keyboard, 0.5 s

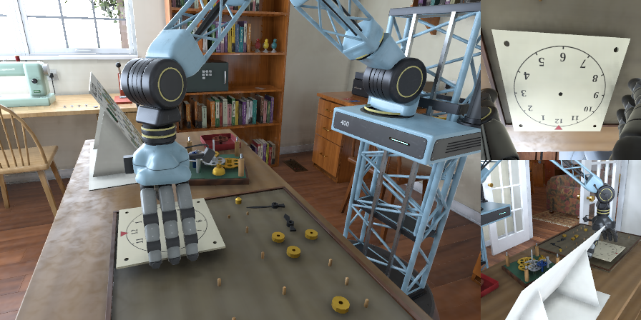R -140 354 520, 1 100 -4, 32 -4 -95, 152, tips 0 -116 159, 30 115 162, 0 115 162, -30 115 162. Base. Camera 396, 1 38 93, 100 -2 0

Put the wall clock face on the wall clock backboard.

> f10 index 0 -1 0 middle 0 -2 1 ring 0 -2 1
